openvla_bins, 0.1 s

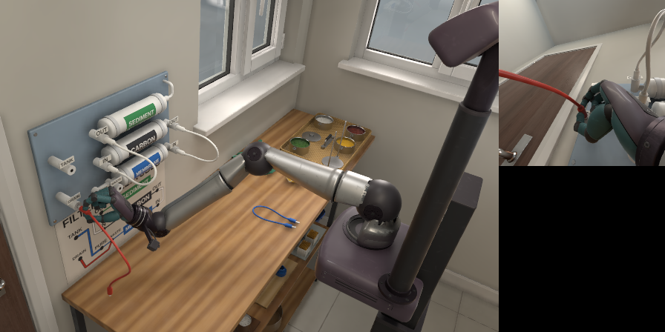R -432 114 1092, -92 11 -38, 15 -79 -59, 4, tips 18 32 108, 19 56 108, 6 45 63, -11 43 55, -22 42 50. Camera 1108, 9 -82 -57

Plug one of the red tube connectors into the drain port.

127 127 128 128 127 128 2 128 128 128 128 128 128 128 128 128 128 128 128 128 128 128
